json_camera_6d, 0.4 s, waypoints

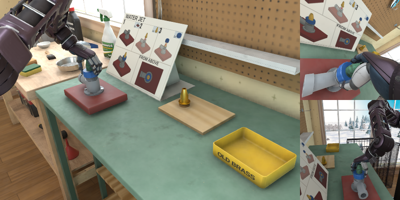R -233 -113 1088, 7 88 47, 99 -1 -13, 52, tips 14 9 105, 18 73 105, 3 73 105, -10 68 102, -24 70 92. Base. Camera 515, -7 -88 -47
{"arm": {"position": [-0.233, -0.113, 1.088], "rotation": [0.113, -0.473, 0.874, 0.991, -0.010, -0.134], "gripper": 0.052, "thumb": [0.014, 0.009, 0.105], "index": [0.018, 0.073, 0.105], "middle": [0.003, 0.073, 0.105], "ring": [-0.010, 0.068, 0.102], "little": [-0.024, 0.070, 0.092]}, "base": [0.000, 0.000, 0.000]}

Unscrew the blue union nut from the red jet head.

{"arm": {"position": [-0.232, -0.111, 1.088], "rotation": [-0.659, -0.312, 0.685, 0.749, -0.356, 0.559], "gripper": 0.037, "thumb": [0.014, 0.034, 0.100], "index": [0.018, 0.056, 0.104], "middle": [0.004, 0.062, 0.104], "ring": [-0.010, 0.064, 0.102], "little": [-0.024, 0.067, 0.092]}, "base": [0.000, 0.000, 0.000]}
